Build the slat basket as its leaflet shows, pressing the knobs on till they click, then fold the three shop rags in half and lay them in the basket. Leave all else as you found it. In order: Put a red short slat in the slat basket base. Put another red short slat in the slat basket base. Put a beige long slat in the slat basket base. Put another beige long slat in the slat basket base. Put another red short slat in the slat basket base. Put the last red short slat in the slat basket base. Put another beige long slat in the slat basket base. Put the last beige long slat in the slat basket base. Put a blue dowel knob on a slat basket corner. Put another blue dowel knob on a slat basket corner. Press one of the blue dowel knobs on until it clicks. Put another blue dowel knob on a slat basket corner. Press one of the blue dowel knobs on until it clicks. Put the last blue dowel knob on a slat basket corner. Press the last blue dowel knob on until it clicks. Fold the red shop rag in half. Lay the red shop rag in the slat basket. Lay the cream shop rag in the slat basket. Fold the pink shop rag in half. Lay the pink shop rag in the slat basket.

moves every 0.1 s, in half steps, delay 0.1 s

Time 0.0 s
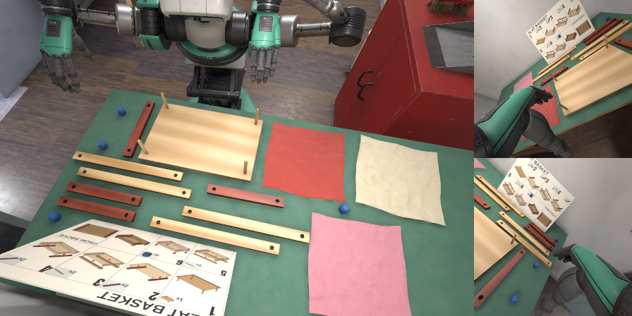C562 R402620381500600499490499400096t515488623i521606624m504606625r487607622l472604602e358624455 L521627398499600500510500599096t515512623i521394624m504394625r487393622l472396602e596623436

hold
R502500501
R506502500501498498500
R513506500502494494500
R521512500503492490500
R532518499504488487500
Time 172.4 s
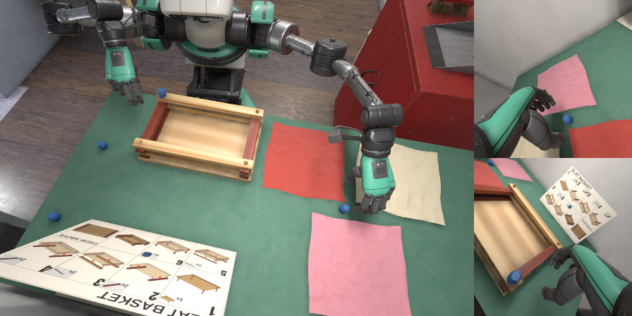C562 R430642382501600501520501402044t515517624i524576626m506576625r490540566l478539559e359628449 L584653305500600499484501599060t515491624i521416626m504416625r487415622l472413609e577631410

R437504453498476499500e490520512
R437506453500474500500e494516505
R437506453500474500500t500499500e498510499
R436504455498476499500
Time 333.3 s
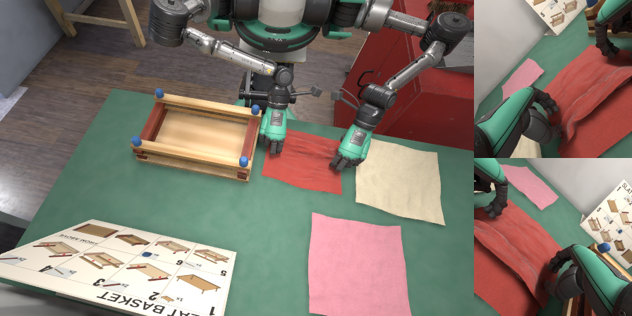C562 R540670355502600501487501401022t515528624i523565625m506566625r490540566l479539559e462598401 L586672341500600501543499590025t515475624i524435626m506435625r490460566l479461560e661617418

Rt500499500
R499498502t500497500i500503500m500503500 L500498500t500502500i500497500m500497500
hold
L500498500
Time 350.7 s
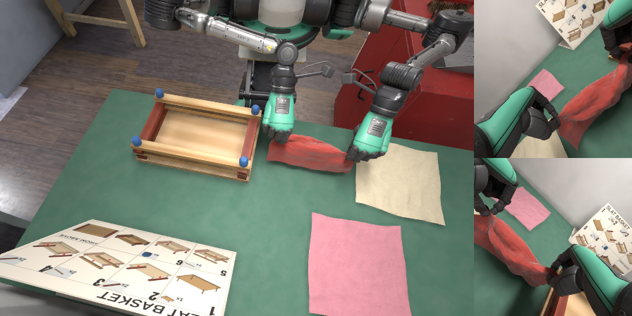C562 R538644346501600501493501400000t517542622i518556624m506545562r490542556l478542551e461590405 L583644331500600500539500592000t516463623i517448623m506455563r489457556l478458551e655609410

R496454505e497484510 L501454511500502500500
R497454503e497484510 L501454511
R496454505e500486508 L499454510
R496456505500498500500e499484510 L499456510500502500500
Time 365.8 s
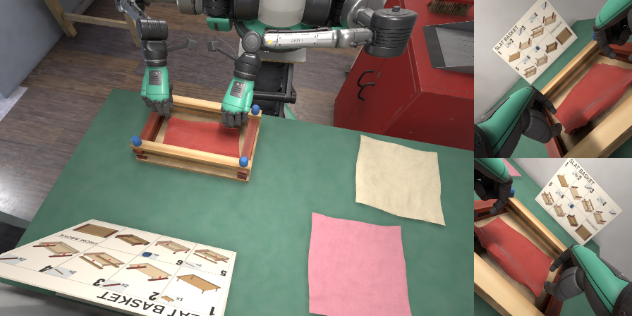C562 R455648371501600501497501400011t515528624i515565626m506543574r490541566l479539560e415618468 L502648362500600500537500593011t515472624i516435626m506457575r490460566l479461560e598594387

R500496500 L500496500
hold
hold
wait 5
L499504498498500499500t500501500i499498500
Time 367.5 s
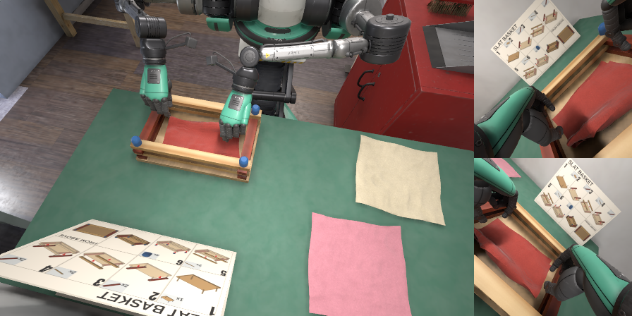C562 R455647371501600501497501400011t515528624i515565626m506543574r490541566l479539560e415617468 L501655355500600496537504593023t514479624i515427626m506457575r490460566l479461560e597598386

L498528485498500501500e492508498
L499530491
L499530498t501502500i500499500
L499530502
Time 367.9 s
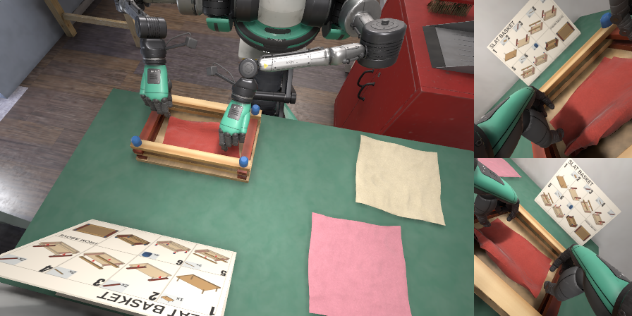C562 R455647371501600501497501400011t515528624i515565626m506543574r490541566l479539560e415618468 L501661352499600494537506593028t514482624i515423626m506457575r490460566l479461560e596600385

L501526504
L502520507t500502500i500498500
L503512509t500502500
L505504512t500503500i500497500
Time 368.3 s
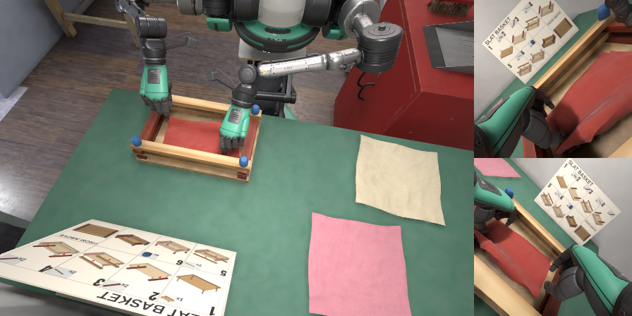C562 R455646371501600501497501400011t515528624i515565626m506543574r490541566l479539560e415618468 L501666353499600494537506593031t515485624i515422626m506457575r490460566l479461560e595603384

L504500514
L502498513t500503500i500497500
L502498513
L504498516t500503500i500497500
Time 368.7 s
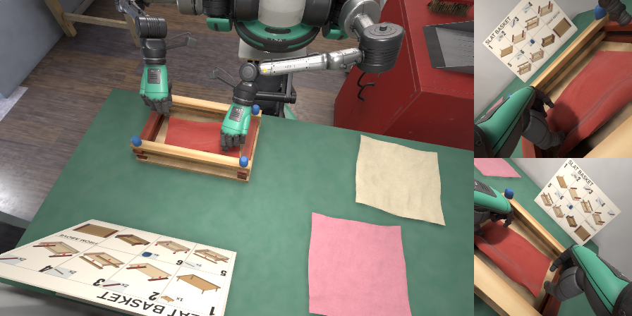C562 R455646371501600501497501400011t515528624i515565626m506543574r490541566l479539560e415618468 L501666355499600494537506593035t515487624i515418626m506457575r490460566l479461560e596603384

L504500516
L504500514t500504500i500497500
L504500514t500503500
L502498513
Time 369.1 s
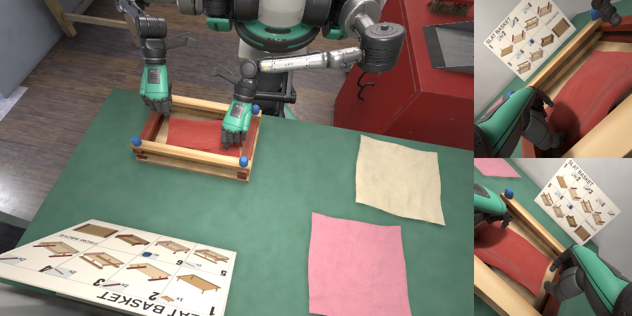C562 R455647371501600501497501400011t515528624i515565626m506543574r490541566l479539560e415618468 L502666358499600494537506593040t515491624i515415626m506457575r490460566l479461560e597603384

L501498511e501490502
hold
L501500504
hold
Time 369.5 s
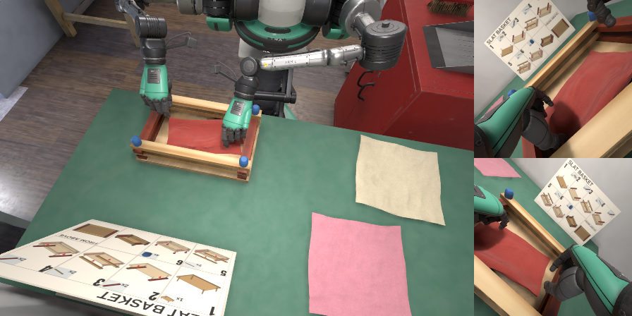C562 R455646371501600501497501400011t515528624i515565626m506543574r490541566l479539560e415617468 L502666360499600494537506593041t515492624i515415626m506457575r490460566l479461560e597601385

hold
hold
L500494500
L501490498
L501484498
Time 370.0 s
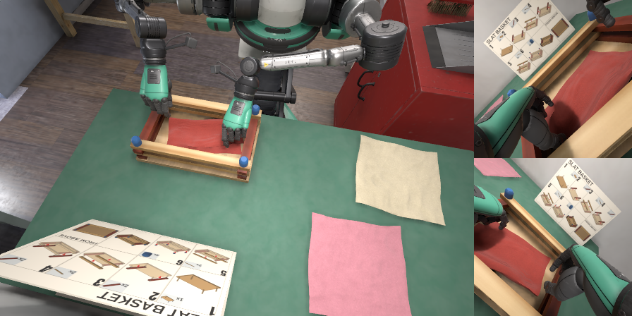C562 R455647371501600501497501400011t515528624i515565626m506543574r490541566l479539560e415617468 L502666360499600494537506593041t515492624i515415626m506457575r490460566l479461560e597601385

L501480498
L499476498
L499476496t500497500i500502500
L501480498m500500499
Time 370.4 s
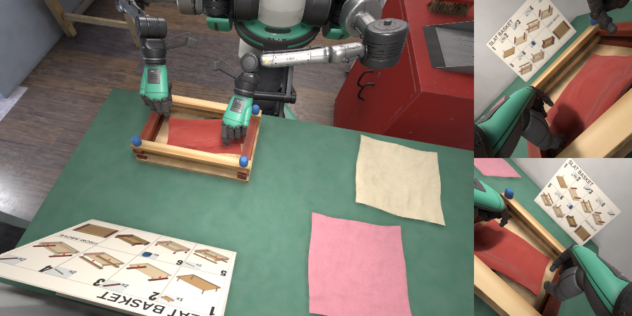C562 R455647371501600501497501400011t515528624i515565626m506543574r490541566l479539560e415617468 L502662360499600494537506593041t515492624i515415626m506457575r490460566l479461560e597600385

L501484498t501492500i501507500m500500497r500500498l500499498
Lt500497500i500503500m499500500r501500500l500499500
L500498500t500498500i500503500m500500501
Lt500493499i500507499m500500499r500500499l500500499
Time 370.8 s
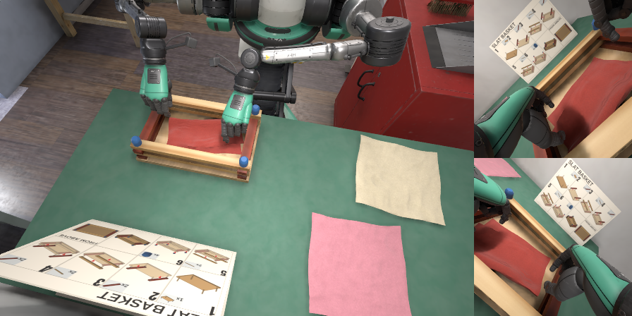C562 R455646371501600501497501400011t515528624i515565626m506543574r490541566l479539560e415617468 L502659359499600494537506593033t515486625i515420626m506457573r490460565l479461559e597599385

L499502502502500499500t500497500i500505500m500500501r500500501l500501500
L499502502t500496500i500504500
L501502502i500502500m500500501r500500501
Lt500493499i500507499m500500498r500500498l500499499
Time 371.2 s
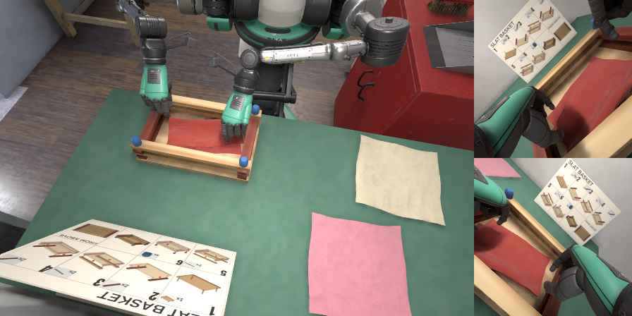C562 R455647371501600501497501400011t515528624i515565626m506543574r490541566l479539560e415617468 L502659359500600495537504593027t515483624i515425625m506457574r490460566l479461559e597599385

L502502501502500501500t500497500i500505500m500499500r499500500l500499500
L500502500t500496500i500504500l500500501
L499502502t500497500i500503500m500500501r500500501
L499502502i500504500
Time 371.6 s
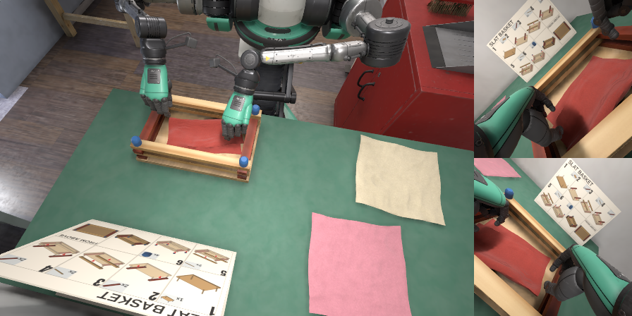C562 R455647371501600501497501400011t515528624i515565626m506543574r490541566l479539560e415617468 L502660360499600496537504593020t515478624i515430625m506456574r490460566l478461559e597599385

L499502502502500499500t500496500i500504500
Li500504500
L501500502t500495500i500504500
L501502502i500504500
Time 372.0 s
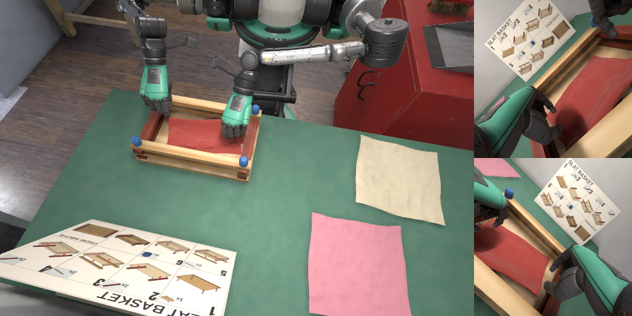C562 R455647371501600501497501400011t515528624i515565626m506543574r490541566l479539560e415617468 L502661360500600497537502593013t515474624i516434625m506457574r490460566l478461560e597600385

L502502501502500501500t500494500i500504500
L500502500t500494500i500505500
Lt499497500i500505500
L499502502t499497500i500505500
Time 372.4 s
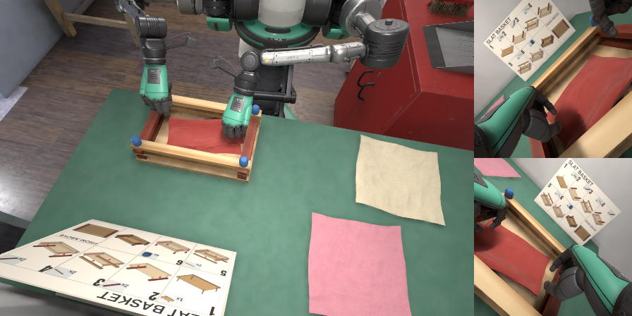C562 R455647371501600501497501400011t515528624i515565626m506543574r490541566l479539560e415617468 L502661360500600498537502593005t515468624i516439625m506457574r490460566l478461560e597600385

L499502502501500498500t500497500i501505500
Lt500496500i500505500
Lt500496500i500505500
Lt500496500i501504499
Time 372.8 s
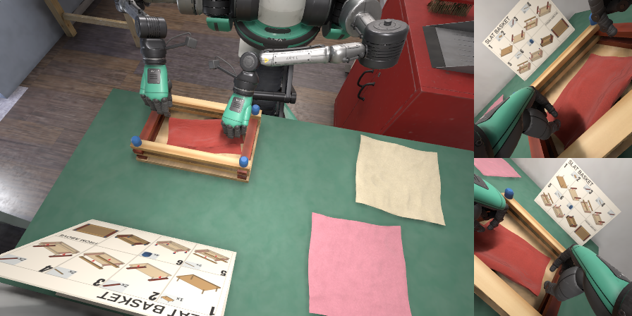C562 R455647371501600501497501400011t515528624i515565626m506543574r490541566l479539560e415617468 L502662360501600499537501593000t515464624i516445626m506457574r490460566l478461560e597600385

Lt500496500i500503499
Lt500496500i500502500
Lt500498500i500501500
Lt501495498i501506498m500500499r500500499l501500499
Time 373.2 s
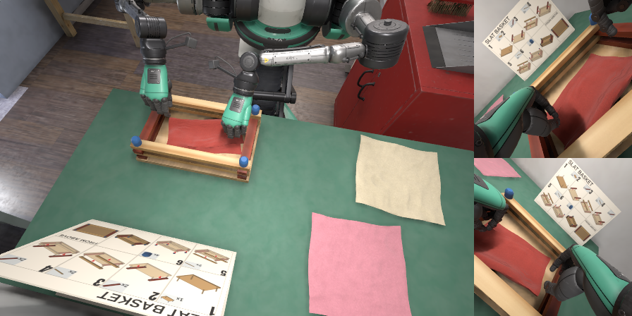C562 R455647371501600501497501400011t515528624i515565626m506543574r490541566l479539560e415617468 L502662360501600499537501593000t515460625i516447626m506457574r490460566l478461560e597600385

Lt500494498i501507498m500500497r500500497l501500497
Lt501495498i501506498
Lm500500497r500500497l500500497
Lm500500497r500499498l500499498
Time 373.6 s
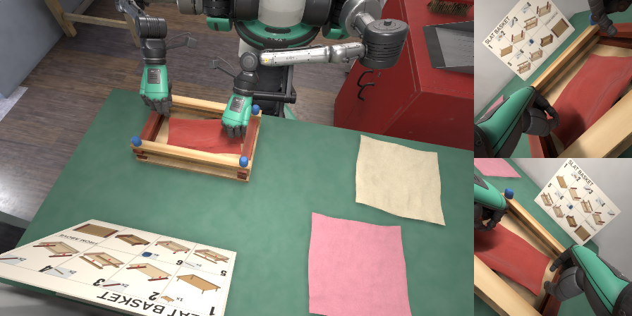C562 R455647371501600501497501400011t515528624i515565626m506543574r490541566l479539560e415617468 L502662360501600499537501593000t515460624i517449625m506457571r490460563l479461557e597600385

Lr500499498
L502502501t500496499i501504499l500499499
L502504501
L499506502
L499508502
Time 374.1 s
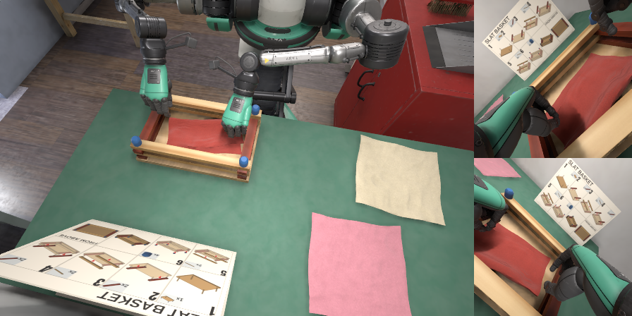C562 R455647371501600501497501400011t515528624i515565626m506543574r490541566l479539560e415617468 L502662360501600499537501593000t515460624i517449626m506457569r490459561l479460555e597601385

L499512502502500501500
L501512502
L502512501e500500500
L502512501e496498501
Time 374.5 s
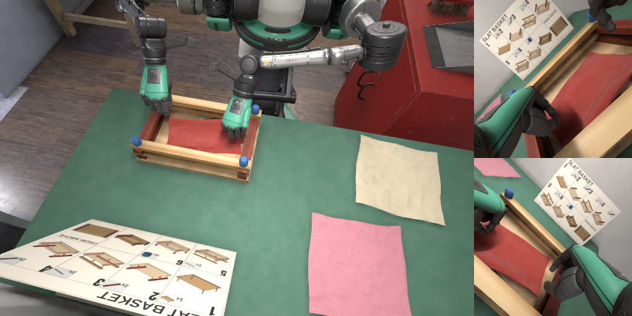C562 R455647371501600501497501400011t515528624i515565626m506543574r490541566l479539560e415617468 L502664361500600500537500593000t515460624i517449626m506457569r490459561l479460555e597602384

L499510502
L499510502i500503499
L499510502
hold
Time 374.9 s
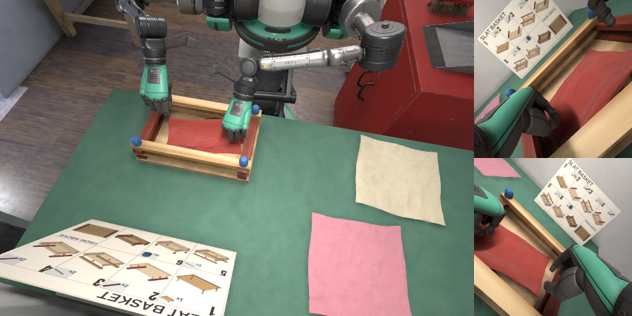C562 R455646371501600501497501400011t515528624i515565626m506543574r490541566l479539560e415617468 L502667361500600500537500593000t515460624i517449626m506457569r490459561l479460555e596602384

L500502500i501503499
hold
Li501503499
Lt501490497i501507497
Lt502486495i502512495m500499498r500499498l500500498
Lm500500497r500500497l500499498
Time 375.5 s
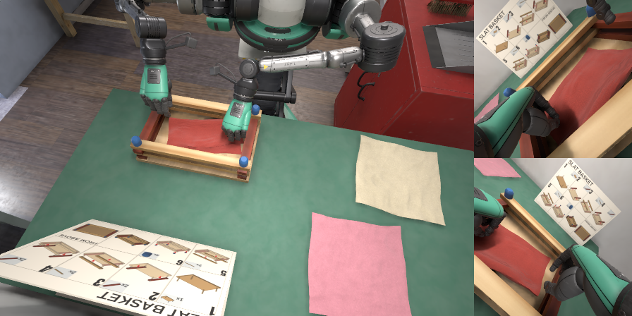C562 R455647371501600501497501400011t515528624i515565626m506543574r490541566l479539560e415617468 L502668361500600500537500593000t515461625i518451625m506457569r490459561l479460555e596602384

Lt501485495m500500497r500500497l500499498
L502500501i500511495m500500497r499499497l500499498
L502502501l500499498
Lt502487496m500499498
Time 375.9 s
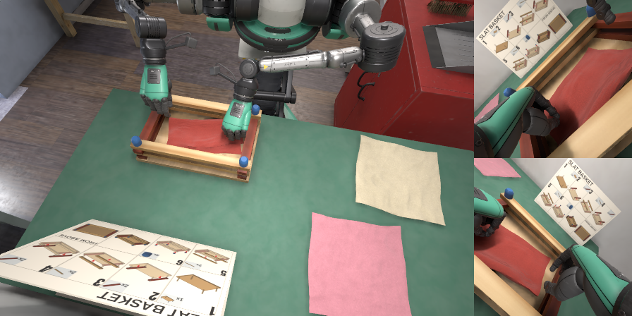C562 R455647371501600501497501400011t515528624i515565626m506543574r490541566l479539560e415617468 L502668361500600500537500593000t514459624i519450625m506456565r490459558l478459553e596602384

Li501513495r500499499
hold
hold
hold
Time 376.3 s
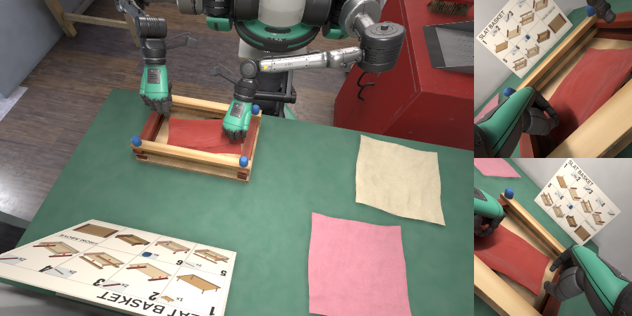C562 R455647371501600501497501400011t515528624i515565626m506543574r490541566l479539560e415617468 L502668361500600500537500593000t514459625i517450625m506455563r490457556l478458551e596603384

hold
L498500499
L499500498
L498500493
L499500491
R500500500 L497500489
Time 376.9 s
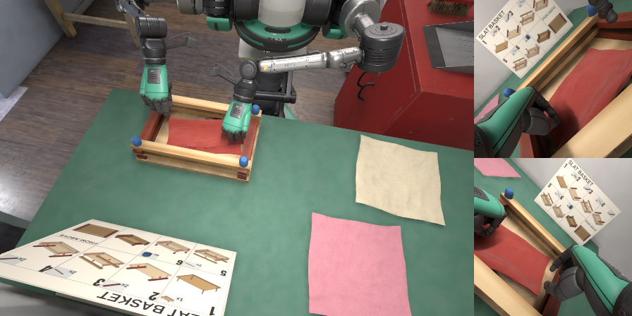C562 R455646371501600501497501400011t515528624i515565626m506543574r490541566l479539560e415617468 L502668360500600500537500593000t513460625i517451625m506455563r490457556l478458551e596603384

L497500489
L497500489
L497500489
L497500489
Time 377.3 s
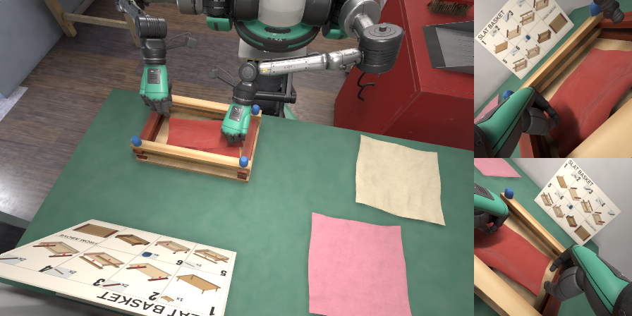C562 R455647371501600501497501400011t515528624i515565626m506543574r490541566l479539560e415617468 L501668358500600500537500593000t513460625i517451625m506455563r490457556l478458551e596603384

L499500489
L499502489
L498502487
L498500487
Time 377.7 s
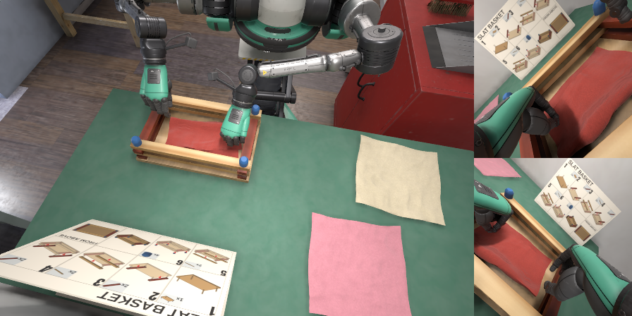C562 R455647371501600501497501400011t515528624i515565626m506543574r490541566l479539560e415617468 L501668355500600500537500593000t513460625i517451625m506455563r490457556l478458551e595604384

L497500489
L498500493
L499500496
hold
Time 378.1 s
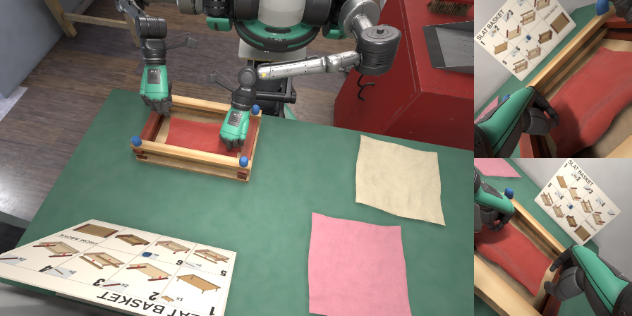C562 R455647371501600501497501400011t515528624i515565626m506543574r490541566l479539560e415617468 L501668353500600500537500593000t513460625i517451625m506455563r490457556l478458551e595604384

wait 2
L501498498t504478492i504519491
L501494498t505470486i506528485
L500490500t505469486
L499484502t506471486
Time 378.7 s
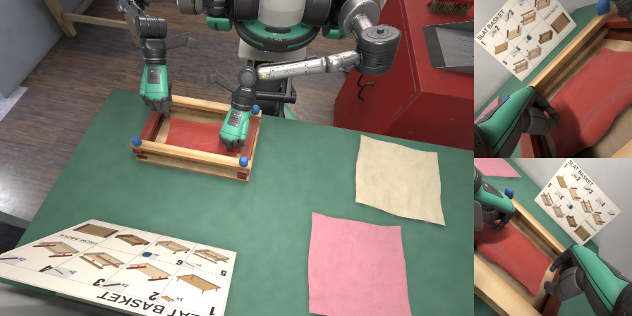C562 R455647371501600501497501400011t515528624i515565626m506543574r490541566l479539560e415617468 L501667353500600500537500593000t513458625i517451625m506455563r490457556l478458551e595604384

L499482502t506479491i504520490m500500502r500501502l501501501
L501484502t505491497i501507497m500501507r500501504l501502505
L501488504498500499500t504506500i499492500m500501509r500503507l501502507e503486503
L502490507t503502500i499496500m500500506r500502507l500501504
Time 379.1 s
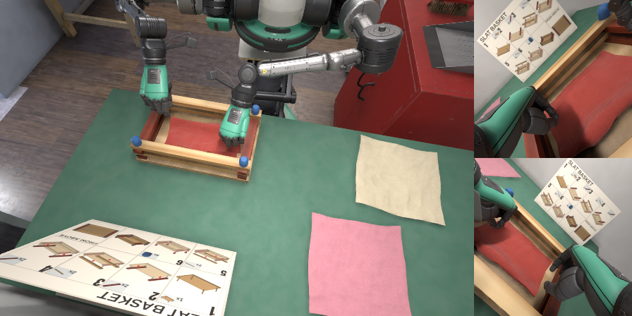C562 R455647371501600501497501400011t515528624i515565626m506543574r490541566l479539560e415617468 L501664353500600500537500593000t512458624i517450625m506456566r490458558l479459553e595603384

L501490509498500501500t502507500i499492500m500500505r500501505
L501490509t501503500i499496500m500500502r500500502l500500502
L501490509t500508500i499492500m500500502r500500502l501501502
L502490507498500499500t500503500i499497500
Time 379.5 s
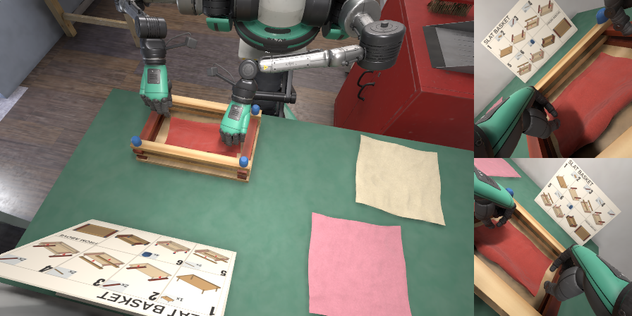C562 R455647371501600501497501400011t515528624i515565626m506543574r490541566l479539560e415618468 L501662355500600498537502593000t515464624i516443625m506456574r490460565l478460558e596601385

L501490509t500507500i499493500
L501490509498500499500t500503500i499497500
L501490509498500501500t500508500i499492500
L502492507t501503500i500497500
